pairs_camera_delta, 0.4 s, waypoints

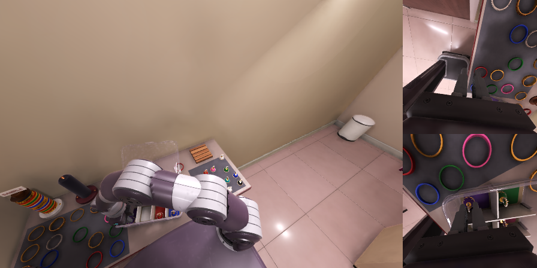R -337 391 626, 0 71 70, -15 -69 71, 16. L -463 477 405, 1 72 70, -44 -62 65, 16. Base. Camera 1615, 0 -72 -70

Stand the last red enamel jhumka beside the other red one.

R: position x=+30 y=-50 z=-20 rotation rx=+0.0 ry=-7.7 rz=-7.3 | L: position x=+1 y=-1 z=+0 rotation rx=+0.2 ry=+0.4 rz=+0.6 | base forward=+0 left=+0 turn_left=+0.0
